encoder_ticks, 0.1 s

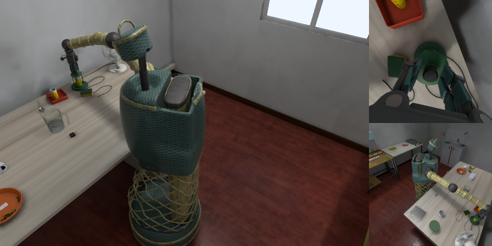R joints 111 41 31 47 134 72 150, 911 -660 159, 0 0 -100, 33 -94 0, 50. Torso joints 601. Base. Camera -405 1166 1350, 16 -74 -65, -98 -20 0
3310,2518,2406,2578,3568,2868,3758,50,601,0,0,2048

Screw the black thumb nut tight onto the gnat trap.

3313,2518,2406,2577,3568,2872,3758,54,601,0,0,2048
